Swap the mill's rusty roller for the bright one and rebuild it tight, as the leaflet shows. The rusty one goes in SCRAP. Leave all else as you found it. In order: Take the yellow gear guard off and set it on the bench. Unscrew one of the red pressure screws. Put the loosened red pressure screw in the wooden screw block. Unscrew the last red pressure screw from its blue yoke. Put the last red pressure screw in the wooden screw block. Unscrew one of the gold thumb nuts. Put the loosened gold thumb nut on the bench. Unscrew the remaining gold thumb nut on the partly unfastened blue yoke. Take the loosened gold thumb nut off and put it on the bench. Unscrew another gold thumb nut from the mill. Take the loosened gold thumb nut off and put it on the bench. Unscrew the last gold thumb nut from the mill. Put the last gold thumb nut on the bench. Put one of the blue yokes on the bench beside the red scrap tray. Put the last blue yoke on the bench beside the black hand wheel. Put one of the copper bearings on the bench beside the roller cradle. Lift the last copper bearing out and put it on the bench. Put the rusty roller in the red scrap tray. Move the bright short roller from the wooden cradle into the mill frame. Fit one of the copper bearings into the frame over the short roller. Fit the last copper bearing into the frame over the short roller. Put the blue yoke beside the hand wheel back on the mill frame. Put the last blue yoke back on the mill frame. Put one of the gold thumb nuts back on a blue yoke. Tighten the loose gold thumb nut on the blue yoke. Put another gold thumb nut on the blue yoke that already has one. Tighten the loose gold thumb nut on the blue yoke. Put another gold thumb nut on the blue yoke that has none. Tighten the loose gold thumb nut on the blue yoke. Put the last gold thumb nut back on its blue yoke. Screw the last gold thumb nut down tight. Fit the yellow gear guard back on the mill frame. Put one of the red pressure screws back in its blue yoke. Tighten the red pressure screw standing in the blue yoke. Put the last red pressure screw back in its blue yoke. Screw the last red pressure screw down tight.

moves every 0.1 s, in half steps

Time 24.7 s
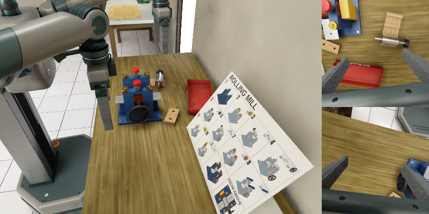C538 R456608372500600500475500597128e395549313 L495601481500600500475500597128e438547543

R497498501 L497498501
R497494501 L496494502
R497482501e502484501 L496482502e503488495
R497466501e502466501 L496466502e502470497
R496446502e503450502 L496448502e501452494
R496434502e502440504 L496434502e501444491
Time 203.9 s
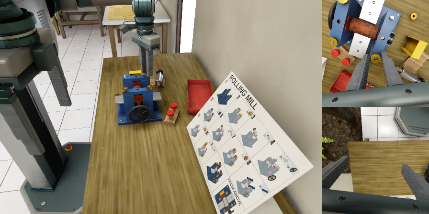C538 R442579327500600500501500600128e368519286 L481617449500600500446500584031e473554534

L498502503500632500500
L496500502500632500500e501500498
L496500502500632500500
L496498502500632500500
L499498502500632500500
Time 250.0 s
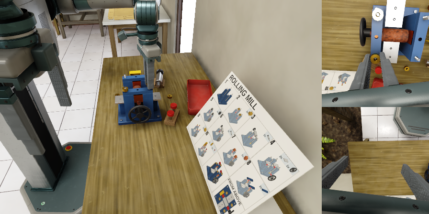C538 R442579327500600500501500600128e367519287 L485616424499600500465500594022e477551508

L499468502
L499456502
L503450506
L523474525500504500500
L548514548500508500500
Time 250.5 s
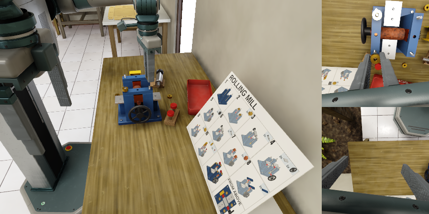C538 R442579327500600500501500600128e367519287 L486608424500600500466500594022e476547509

L570560568500512500500
L582592577500514500500
L582612577501516498500
L579618575499516497500e495566548
L576622573499514497500e494566538
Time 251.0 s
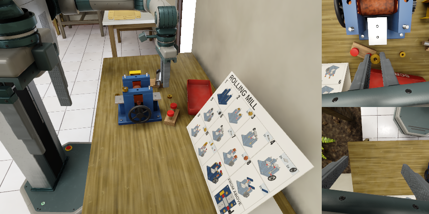C538 R442579327500600500501500600128e367519287 L501626438499600500475500597022e476558519

L573624570499514497500e492564534
L567626564501512498500
L558622556501512498500
L541602542
L525580526
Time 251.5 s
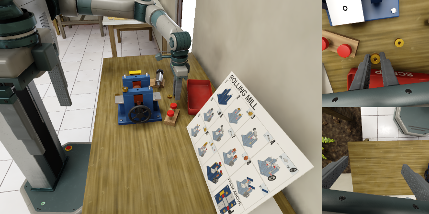C538 R442579327500600500501500600128e367519287 L514649450499600500483499599022e474572524

L509558512499502497500
L501544505
L499526502
hold
hold
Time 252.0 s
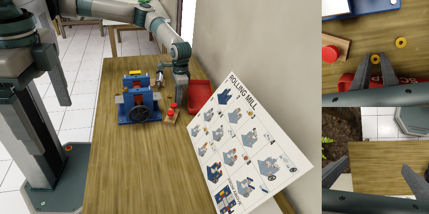C538 R442579327500600500501500600128e367519287 L516660452500600500484500599022e473577524

hold
hold
L497500501500500500511
hold
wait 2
L499492502
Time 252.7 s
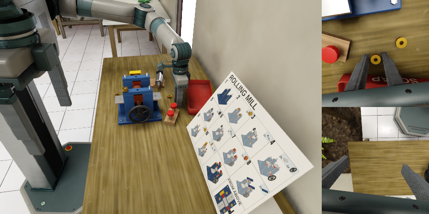C538 R442579327500600500501500600128e367519287 L516660452500600500484500599033e473577524

L499474502
L497450501500504500500
L485418494500528500500e507450504
L471394486500560500500e508432507
L456386477500596500500
